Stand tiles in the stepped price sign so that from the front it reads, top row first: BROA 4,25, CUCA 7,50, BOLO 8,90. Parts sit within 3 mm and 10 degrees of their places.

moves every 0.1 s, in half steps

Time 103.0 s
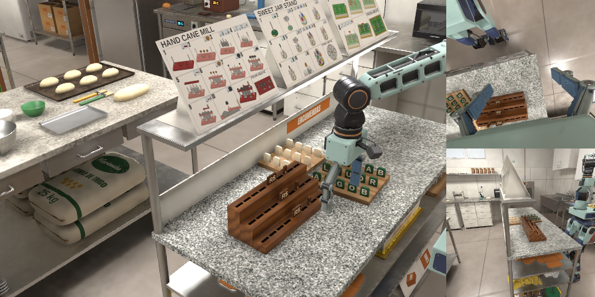C528 R568667497500600500436500423138e653580512

Re498500513
hold
Re496502514
hold
Re496502517
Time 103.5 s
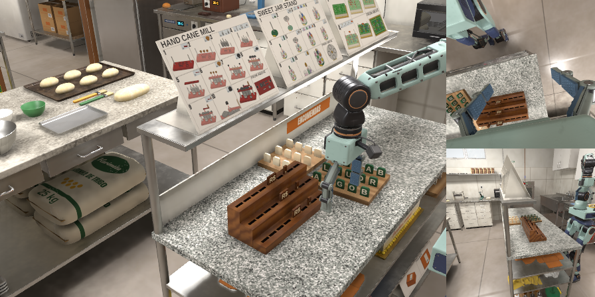C528 R568667497500600500436500423138e653580515

hold
Re495502521
Re493502525
Re493502525
Re492504526
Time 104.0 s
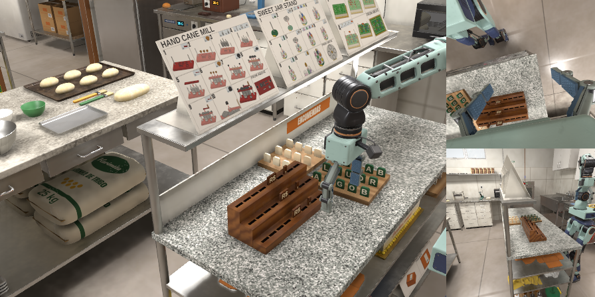C528 R568667497500600500436500423138e651580520

Re491506532
Re488508538
Re485510543
R503504506500500500460e491510538
R509510519500500500460e508502517
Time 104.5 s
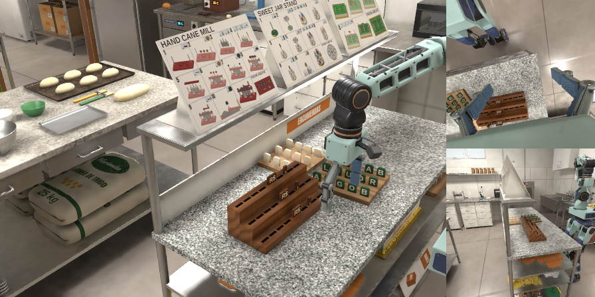C528 R569667498500600500436500423137e649583530

R517518536500500500460e524496503
R524526554500500500460
R530534570500498500460
R537540583500498500460e544492495
R539544588500500500460e541496506
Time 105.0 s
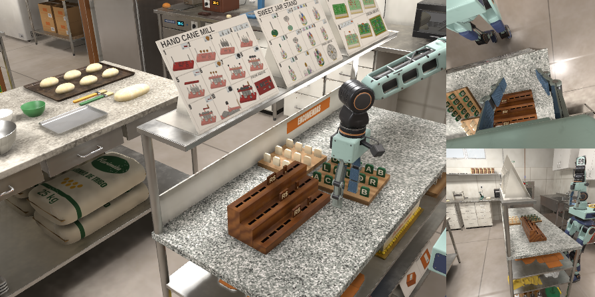C528 R577676515500600500436500423071e659581529

R539544591500500500460e535498509
R541544593501498499460
R542544591
R541544590
R541544590
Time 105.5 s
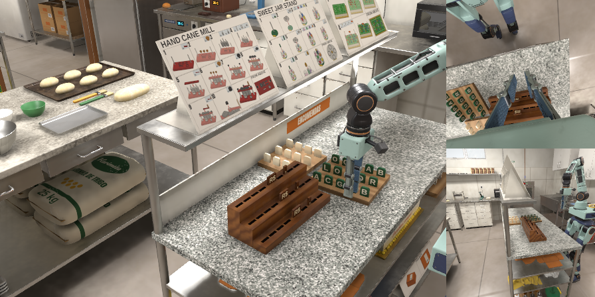C528 R588688540500600500437500422024e667582537

R541544593
R539544591500498500500
R538542590
R539544591e520520546
R541544590503500500500e522522548
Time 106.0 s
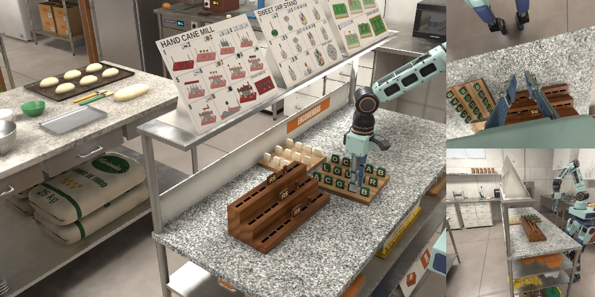C528 R598699563500600499438499422024e673586549

R541542590503498500500e520524546
R538542590e519526545
R538544590e517530546
R538542590e520532546
R539542591e520534546
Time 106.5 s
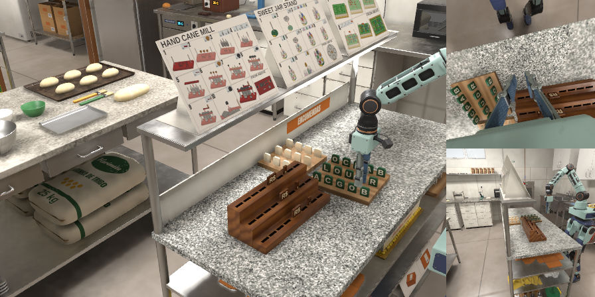C528 R610713590500600499439499421024e679595564

R541544593503498500500e519536545
R541544593e519540545
R539544591e519544545
R539542591e518546543
R538542587e515546540
